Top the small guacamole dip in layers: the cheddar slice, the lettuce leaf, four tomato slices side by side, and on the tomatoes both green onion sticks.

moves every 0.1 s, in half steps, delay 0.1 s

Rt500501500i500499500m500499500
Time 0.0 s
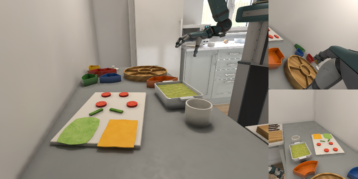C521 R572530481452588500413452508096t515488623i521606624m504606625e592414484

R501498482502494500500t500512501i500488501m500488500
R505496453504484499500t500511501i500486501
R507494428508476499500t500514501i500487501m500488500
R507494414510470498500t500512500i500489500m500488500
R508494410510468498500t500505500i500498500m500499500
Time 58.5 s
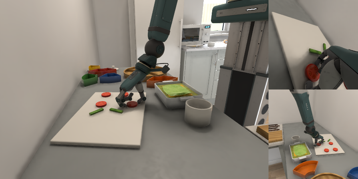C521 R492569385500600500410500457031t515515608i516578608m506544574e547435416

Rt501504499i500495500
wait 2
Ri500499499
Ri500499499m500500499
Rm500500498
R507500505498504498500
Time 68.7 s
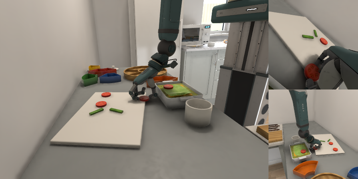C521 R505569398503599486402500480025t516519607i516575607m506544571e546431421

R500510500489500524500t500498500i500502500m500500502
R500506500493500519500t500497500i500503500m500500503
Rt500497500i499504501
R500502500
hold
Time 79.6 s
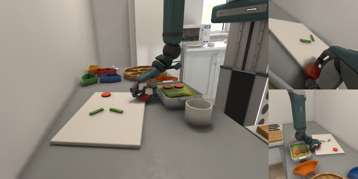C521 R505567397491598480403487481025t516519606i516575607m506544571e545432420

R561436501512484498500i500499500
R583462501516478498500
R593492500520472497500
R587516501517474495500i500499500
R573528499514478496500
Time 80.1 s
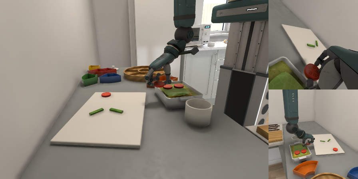C521 R522555398495599491407492464025t516519606i516575607m506544571e552417418

R550532498510484498500
R528528498506490499500
R512516498i500499500
R504506499
hold
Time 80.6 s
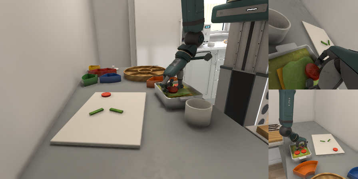C521 R534562399497600498413497451025t516519606i516575608m506544571e552422413

hold
hold
Ri500501500m500500501
Rt500497501i500502501m500500502
Rt500496501i499504501m500500503
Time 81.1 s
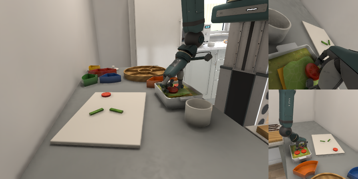C521 R534562399497600498413497452025t516519606i516575608m506544571e552422413

Rt500496501m500500503
hold
R498496500i500501500
R484484502497502507500
R467470507492506513500
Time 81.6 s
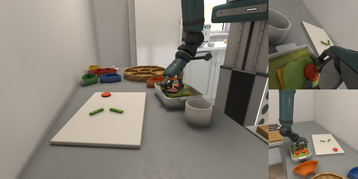C521 R533561399496600498413496452031t516515608i516579609m506544574e552422413

R449464512489510520500
R438468516488510524500
R431482515486510528500
R427496515486510530500
R418504519490512528500
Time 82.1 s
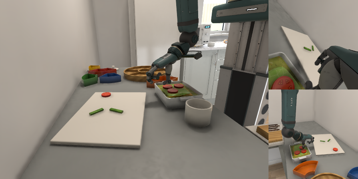C521 R517554401475596488412472461032t516515608i516579609m506544574e549422419

R408508520491512522500
R404510521494512513500
R404510521499512506500
R402508521502510498500
R402508521503510491500
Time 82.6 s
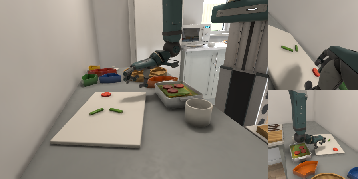C521 R491556406461591487413459472032t516515608i516579609m506544574e543431426

R404508521505510481500
R408512520508508474500
R418518519510506470500
R433524514507506469500
R451524512506504473500
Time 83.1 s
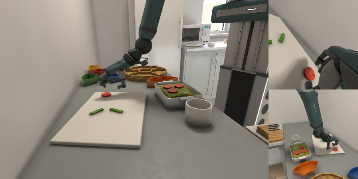C521 R468560411481598495405480477032t516515608i516579609m506544574e541434432

R467520509505502481500
R483512507502502490500
hold
hold
hold
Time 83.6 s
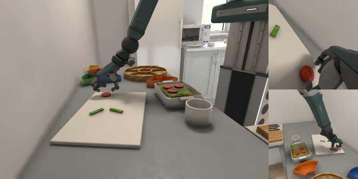C521 R462564413493600498402493479032t516515608i516579609m506544574e540440434

R500512498501498496500
R499522496503498491500
R499524494502500490500
R499518496501500492500
R500510498
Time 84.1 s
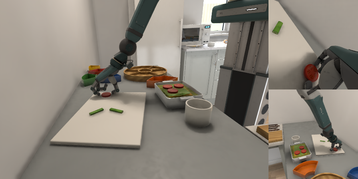C521 R462568412499600500402499478032t516515608i516579609m506544574e540443434

hold
hold
Rt501505499i501495499
hold
hold
Rt500501500i500499500
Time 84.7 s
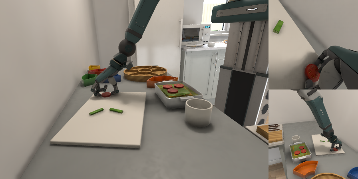C521 R462569412500600500402500478027t516518607i516575607m506544574e540445433

Rm500500499
Rm500500498
R512500496
R529500492498500498500t500501499i500499500m500500498
R548500485496502499500
R565500478494504499500
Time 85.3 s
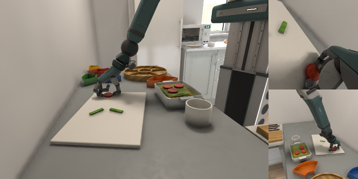C521 R466569411500600499402500478025t516519606i516575607m506544572e540443433

R575500474492502499500
R579500472492502499500
R579500472491502497500
R579500472491502497500
R577500472493500497500
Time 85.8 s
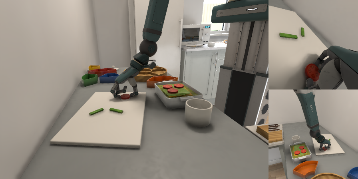C521 R487569403501600491402499481025t516520606i516575607m506544572e542435427

R575500472493500497500
R565500476493500497500
R550500480494500499500
R532500487496500499500
R515502492
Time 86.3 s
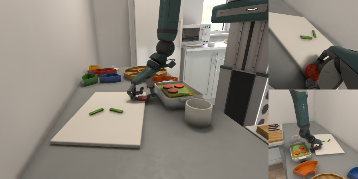C521 R504569397502599485402499481025t516520606i516575607m506544572e545431421

hold
R500500500
hold
R500502500497500507500
R502508498493500519500t500498501i500501500m500500501
R504510499491500522500t500497501i500503500m500500502
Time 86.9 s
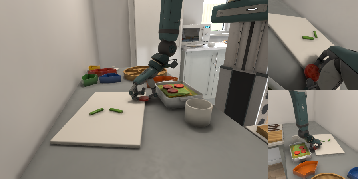C521 R505569397501599484402498481025t516520606i516575607m506544572e546431420

R502506500496500513500t500496501i500503500m500500503
R500502500499500504500i499503500
Ri499503501
hold
Rt500505499i500496501
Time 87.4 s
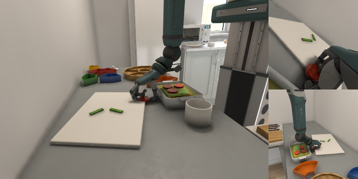C521 R505570396491597480403487481031t516515607i516578607m506544575e545435420

hold
Rt500505499i501495500
Rt500501500i500499500m500500499
R500500500i500499500m500500497
R500494500
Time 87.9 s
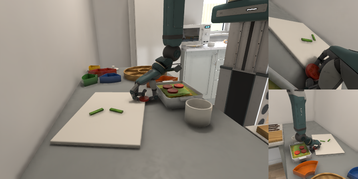C521 R505570396491597480403487481025t516519606i516575608m506544574e545435420

R502480500m500500497
R506460499500498502500t500501500
R514442502501496508500i500498499
R525426502502492512500
R541434502503488518500
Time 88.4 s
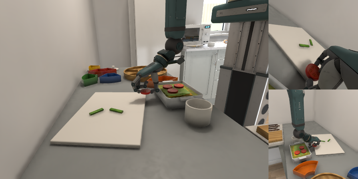C521 R507560397488597480404483479025t516519607i516575607m506544571e547428420

R559466503505484521500i500499500
R571492503509478521500
R580504504515476516500
R582508506518476509500
R580508504521476503500
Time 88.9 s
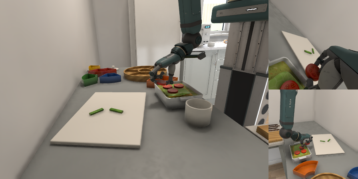C521 R524553398475596485413471460025t516519607i516574607m506544571e550423417

R571508503522476497500
R561508503523478490500
R551514502524482484500
R543522502523484480500
R533524501521488479500
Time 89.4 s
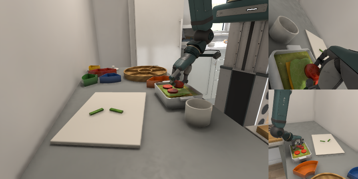C521 R541557400483599501422488438025t516519607i516574607m506544571e553422411

R522524499515492481500
R514518500510494486500
R506508499
hold
R500500500
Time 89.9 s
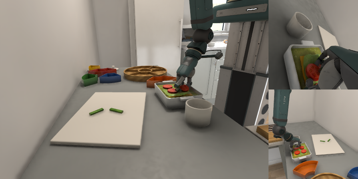C521 R546561401494599511426503433025t516519607i516574607m506544571e555420409

hold
R500500500500500500500
Rt500499500i500501500m500500501
Rt499496501i499504501m500500503
Rm500500504
Rt499497501i499503501
